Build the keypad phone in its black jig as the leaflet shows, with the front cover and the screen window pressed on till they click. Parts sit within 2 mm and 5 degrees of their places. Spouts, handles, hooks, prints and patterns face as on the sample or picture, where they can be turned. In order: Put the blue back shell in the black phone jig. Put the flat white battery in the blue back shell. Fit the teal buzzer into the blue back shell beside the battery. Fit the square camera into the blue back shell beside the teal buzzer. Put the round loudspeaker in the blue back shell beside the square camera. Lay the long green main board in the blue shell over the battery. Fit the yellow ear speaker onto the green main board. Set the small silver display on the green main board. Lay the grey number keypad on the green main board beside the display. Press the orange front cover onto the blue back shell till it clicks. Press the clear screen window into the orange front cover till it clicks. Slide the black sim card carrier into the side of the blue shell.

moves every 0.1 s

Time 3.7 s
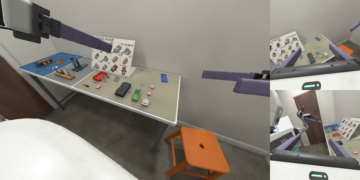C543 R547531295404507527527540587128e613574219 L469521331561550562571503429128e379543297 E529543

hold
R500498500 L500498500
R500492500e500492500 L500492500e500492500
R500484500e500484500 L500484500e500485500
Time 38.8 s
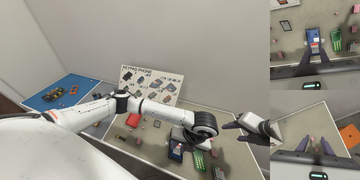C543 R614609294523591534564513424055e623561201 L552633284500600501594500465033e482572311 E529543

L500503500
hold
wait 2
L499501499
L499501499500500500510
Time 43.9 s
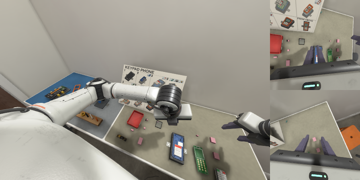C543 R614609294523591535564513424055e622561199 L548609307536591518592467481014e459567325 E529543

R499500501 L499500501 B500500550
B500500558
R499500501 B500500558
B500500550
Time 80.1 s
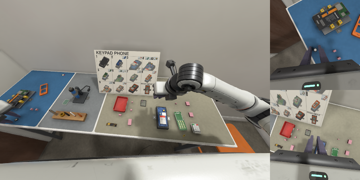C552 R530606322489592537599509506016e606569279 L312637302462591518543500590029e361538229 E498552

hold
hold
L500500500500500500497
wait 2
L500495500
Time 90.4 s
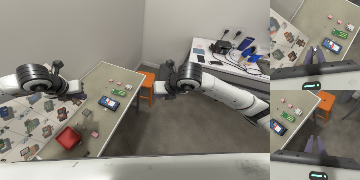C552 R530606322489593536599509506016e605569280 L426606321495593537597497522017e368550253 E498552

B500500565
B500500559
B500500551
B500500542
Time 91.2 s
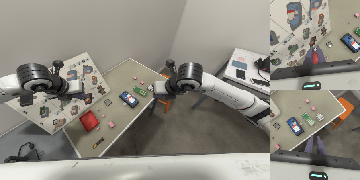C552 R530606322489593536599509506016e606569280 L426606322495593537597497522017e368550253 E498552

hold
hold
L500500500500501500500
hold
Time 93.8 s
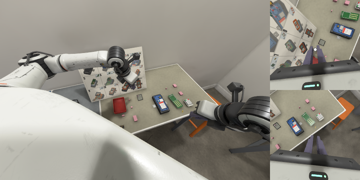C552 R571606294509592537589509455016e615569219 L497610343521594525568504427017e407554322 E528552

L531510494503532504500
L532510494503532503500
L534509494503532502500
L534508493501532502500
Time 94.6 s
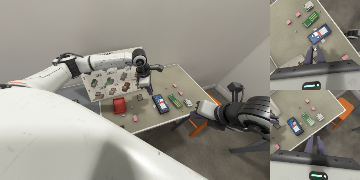C552 R572606294509592537589509455016e615569219 L528618337534594497478505403017e429559328 E528552

L536508493493527494500
L529511494495519495500
L522514496497511496500
L512515498
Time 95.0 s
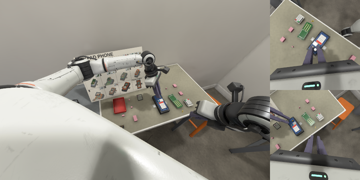C552 R571606294509592537589509455016e615569219 L539623335537591481454500411017e441562328 E528552

L504513499500501499500
L501507500
hold
hold
hold
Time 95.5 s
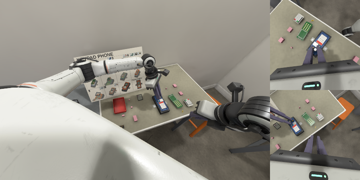C552 R571606294509592537589509455016e615569219 L540626335537591481454500411017e442564327 E528552

hold
L499503500
L498505501
L498506501
L499505500
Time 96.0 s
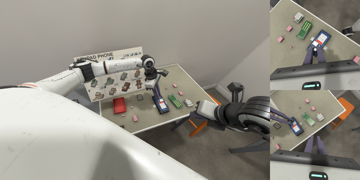C552 R572606294509592537589509455016e615569219 L539628335537591481454500411017e442565327 E528552

L500504500
L500503500
hold
hold
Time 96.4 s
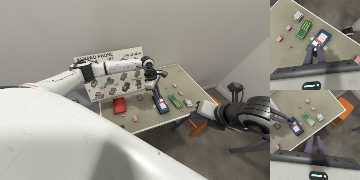C552 R572606294509592537589509455016e615569219 L539629335537591481454500411017e442565327 E528552

hold
hold
L500500500500500500505
hold
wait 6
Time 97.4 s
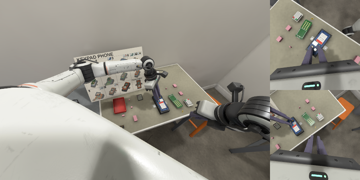C552 R572606294509592537589509455016e615569219 L539629335537591481454500411022e442565327 E528552

R500501505500498500540 L500494500
R499503510500494499500 L499488500
R498507517499487498500 L497483501
R498511524499481498500 L491480501502500500500
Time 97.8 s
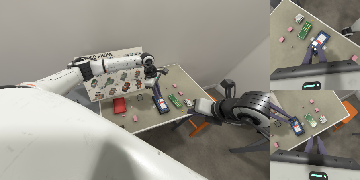C552 R571608300506593537595507468027e615568221 L538623335538591482454501411022e441563328 E528552

R498515530500475497500 L478481504508500502500
R497516536501470496500 L465485507515501504500
R497516541503469496500 L453488508521503506500
R497515544503470497500 L445488510524504507500
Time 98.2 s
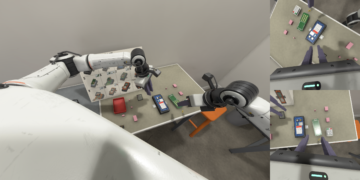C552 R570615316494592538599502513056e613568227 L521616338531595505451521415022e427557328 E528552

R497513544504473498500 L442487511521505508500
R496513541504478500500 L441485511516506509500
R497516532503486500500 L444484510512507509500
R498517522502493500500 L450484509509507509500
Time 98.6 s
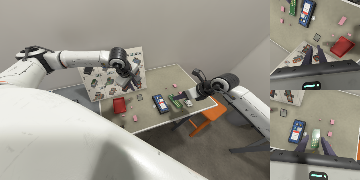C552 R569622332483591538592500540056e608568236 L496610343522594526440534427022e408549323 E528552

R499516511501497500500 L460487508508505508500
R500513504 L469490506507503506500
R500507501 L478494504505502504500
L486497503503501503500
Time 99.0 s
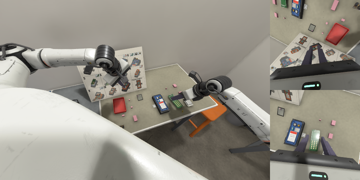C552 R569627335482591538591500542056e605569238 L483606345516593534434536434022e398545318 E528552

L493499501
hold
L500500500500500500500
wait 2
R501505500
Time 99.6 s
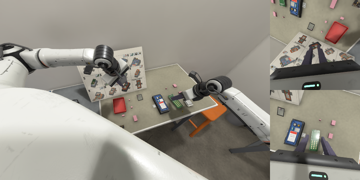C552 R569626334483591538591500542056e605569238 L482605345515592535434536434022e397544317 E528552

R501511500
R501514500
R501514501
R501512501
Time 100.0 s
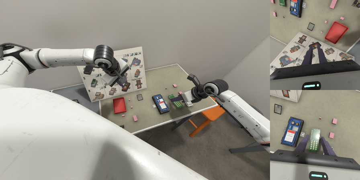C552 R569632335483591538591500542056e604571238 L482605345515592535434536434022e397544317 E528552

R500509500
hold
hold
R500500500501500500486
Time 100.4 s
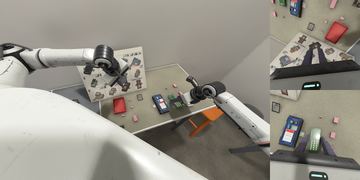C552 R569634335482591538591500542056e604572237 L482605345515592535434536434022e397544317 E528552

hold
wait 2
R500500500500500500497
hold
hold
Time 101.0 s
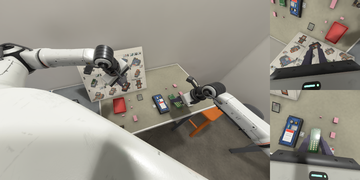C552 R569635334482590539591500542044e604573237 L482605345515592535434536434022e397544317 E528552

R500495500
R500489500
R499483500
R495481499499501500500
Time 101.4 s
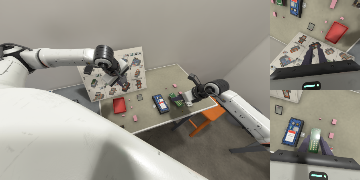C552 R569629334483590539591500541044e605571237 L482605345515592535434536434022e397544317 E528552

R486482497499502500500
R475485496500503500500
R466490493500505500500
R460492492500506500500
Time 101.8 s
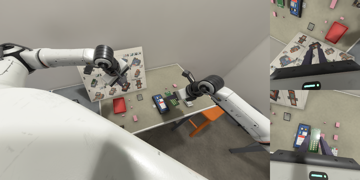C552 R556623332485591540593500536044e604570240 L482605345515592535434536434022e397544317 E528552

R462493493500506500500
R468494494500505501500
R476501495500503501500
R484508497
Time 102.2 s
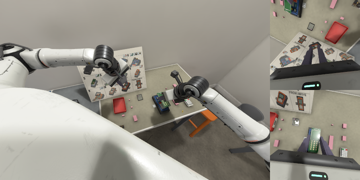C552 R544622330487590541596500529044e599572244 L482605345515592535434536434022e397544317 E528552

R491510499
R497510499
R500507499500500500500
hold
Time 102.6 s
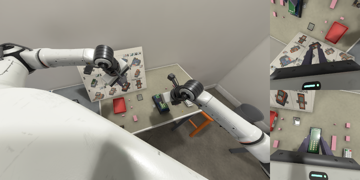C552 R542626329487590541596500529044e597574244 L482605345515592535434536434022e397544317 E528552

hold
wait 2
R500503500
R500506500
R500507499
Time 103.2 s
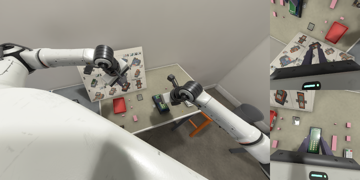C552 R542627329487590541596500529044e597575243 L482605345515592535434536434022e397544317 E528552

R500506500
R500505500
R500503500
R500502500
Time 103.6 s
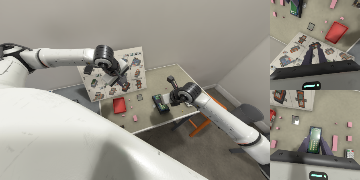C552 R542629329487590541596500529044e597576243 L482605345515592535434536434022e397544317 E528552

hold
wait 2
R500500499
R500500499500500500505
hold
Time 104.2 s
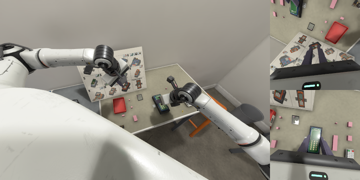C552 R542629329487590541596500529044e597576243 L482605345515592535434536434022e397544317 E528552

hold
hold
hold
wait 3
R500495500
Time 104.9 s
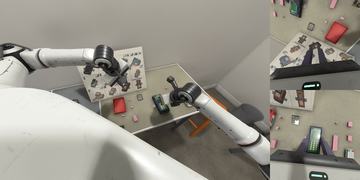C552 R542629329487590541596500529049e597576243 L482605345515592535434536434022e397544317 E528552

R500489500
R501484499
R504482498500499500500
R512486495500495500500
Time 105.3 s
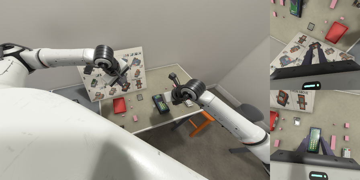C552 R543623329487590541595500530049e598573243 L482605345515592535434536434022e397544317 E528552

R519494492499491499476
R527501489499485498500
R534505486498478498500
R539506484499474499500
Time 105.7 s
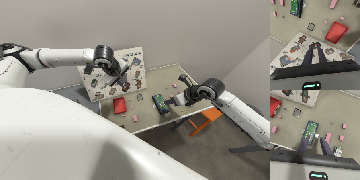C552 R555622324480591536586499551039e607569236 L482605345515592535434536434022e397544317 E528552

R540505483500473500500
R537503484500475501500
R532503487500480502500
R524510490500487501500
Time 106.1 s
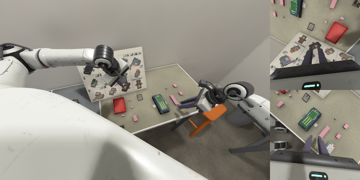C552 R571624317467591526562500578025e614565227 L482605345515592535434536434022e397544317 E528552

R516515493501493500500
R508514497500497500500
R503511499500499500500
R500507500
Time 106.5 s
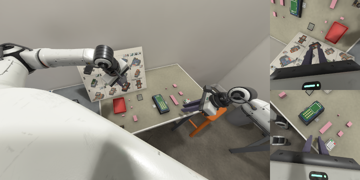C552 R575630315465590524556500583025e614567225 L482605345515592535434536434022e397544317 E528552

hold
hold
hold
hold
R500504500
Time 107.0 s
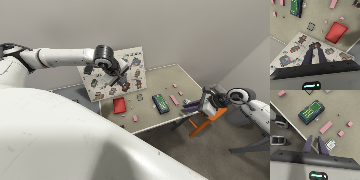C552 R575631315465590524557500582025e614567225 L482605345515592535434536434022e397544317 E528552

R501509500
R501513500499500500500
R501513500
R501510500
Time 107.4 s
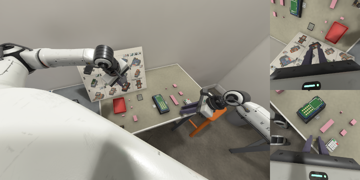C552 R576636315465591523556500583025e613569225 L482605345515592535434536434022e397544317 E528552

R500507500
R500504500
hold
hold
R500501500500500500486
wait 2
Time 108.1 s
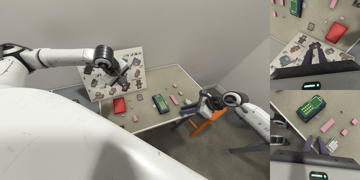C552 R576637315465591524557500583025e612569225 L482605345515592535434536434022e397544317 E528552

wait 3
R500501500500500500497
hold
R500501500500500500497
hold
hold
R500496500
R500490500
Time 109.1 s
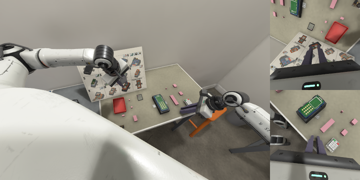C552 R576636315465591524557500583013e613569225 L482605345515592535434536434022e397544317 E528552

R498482502
R494478504500501499500
R485479511500505498500
R475484518500510497500
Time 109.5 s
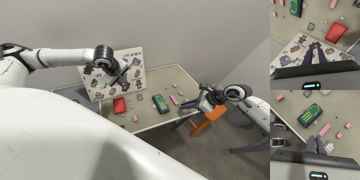C552 R571627318468591526561499579013e613567228 L482605345515592535434536434022e397544318 E528552

R466490524500518496500
R459494529501525496500
R456492531501527500500
R457490531501527503500
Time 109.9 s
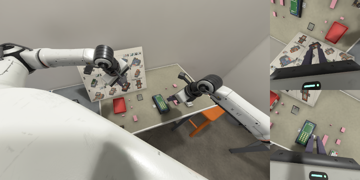C552 R553624331482592535585497552013e604568241 L482605345515592535434536434022e397544317 E528552

R463489527501523504500
R469490522501517504500
R477498517501511503500
R483507512501506501500
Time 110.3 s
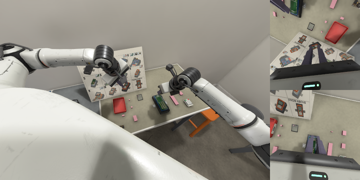C552 R541622340487591540595500531013e593569252 L482605345515592535434536434022e397544317 E528552

R490511506
R496510502500501500500
R500506500
R500502500
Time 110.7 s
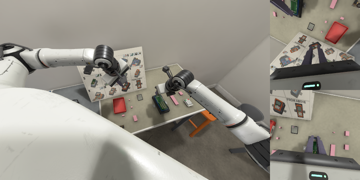C552 R539625342488591540596500529013e590570253 L482605345515592535434536434022e397544317 E528552

hold
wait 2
R500503500
R500505500500499501500
R500506500
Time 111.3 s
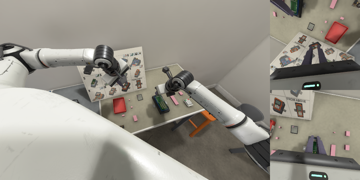C552 R539626342487591540595500530013e590571253 L482605345515592535434536434022e397544317 E528552

R501505500
R500504500
hold
R500501500
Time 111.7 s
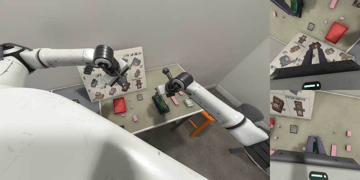C552 R539628342487591540595501530013e590572252 L482605345515592535434536434022e397544317 E528552

hold
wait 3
R500500501501500500505
hold
hold
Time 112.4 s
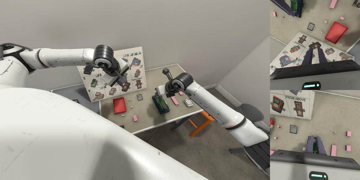C552 R539628342487590541595500530013e590572252 L482605345515592535434536434022e397544317 E528552

hold
hold
hold
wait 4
R500495500 L495498499500500500531
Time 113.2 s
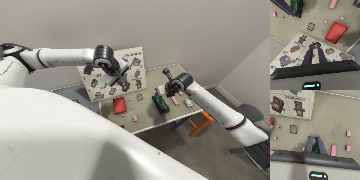C552 R539628342487590541595500530018e590572252 L482605345515592535434536434022e397544317 E528552

R500489499 L488496498
R502483499 L479493496499499499500
R508481498 L470492495498497498500
R520483496500501499500e511495494 L459490494497495498500
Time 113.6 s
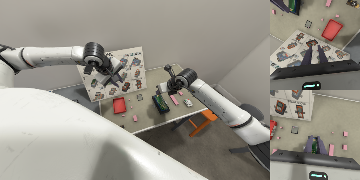C552 R540621341487590541595500530018e592569252 L473603344516593534436536432036e388540310 E528552

R533486494500501498500 L451489492495493498500
R545490491500500497500 L446490491494491498500
R554492491501501496500 L443491492494490500500e471479448
R556492490500501496500 L441492492493489502500e478485451
